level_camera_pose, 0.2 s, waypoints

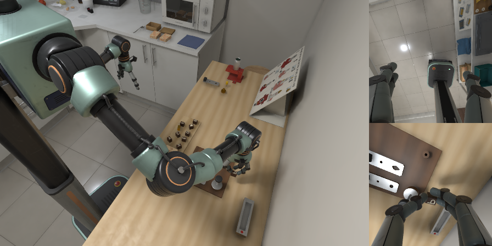R 225 788 426, 2 100 -1, 100 -2 2, 9, tips 0 -14 145, 12 7 144, -12 18 147. L -303 800 995, 0 100 0, 76 0 -65, 126, tips 0 75 145, 12 -74 147, -12 -74 147. Base. Camera 1789, 2 76 65, 100 -3 0
R556697357502600499600498502009t500500500i500500500m500500500 L424700499500600500576500435126t500500500i500500500m500500500 B500500500

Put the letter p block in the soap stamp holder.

R559699340503600499600497499001t500508497m500487495
